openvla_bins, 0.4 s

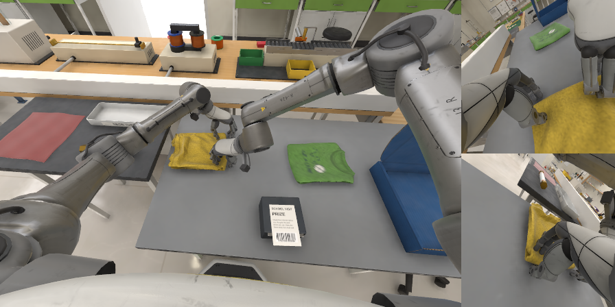R -27 39 716, -1 53 85, -92 -34 21, 35, tips 14 26 134, 24 77 135, 7 77 135, -11 76 131. L -31 -74 801, 0 69 72, -99 8 -8, 34, tips 14 -25 134, 25 -76 135, 6 -76 135, -11 -76 132. Base. Head 6 53. Camera 617, 0 -60 -80

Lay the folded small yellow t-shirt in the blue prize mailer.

126 127 129 128 128 128 60 129 131 128 128 123 128 128 124 128 128 124 128 125 128 128 128 128 128 67 128 126 128 128 131 127 128 130 128 128 131 128 128 128 128 128 128
